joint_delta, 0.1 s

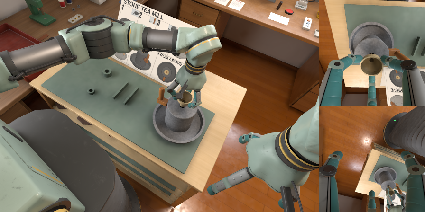R joints 113 69 -84 120 -123 140 91, 360 -355 1126, 0 0 -100, 0 100 0, 142, tips 0 -82 147, 71 41 147, -71 41 147. L joints 85 -7 -77 61 -145 124 153, 539 -102 982, 0 0 -100, -64 76 0, 50, tips 0 32 146, 29 -16 146, -29 -16 146. Torso joints 376. Base. Camera 156 -251 1525, 45 30 -84, 63 -77 7

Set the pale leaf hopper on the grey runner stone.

L493501499502497495503485t500486495i482511493m517512493 B500500500
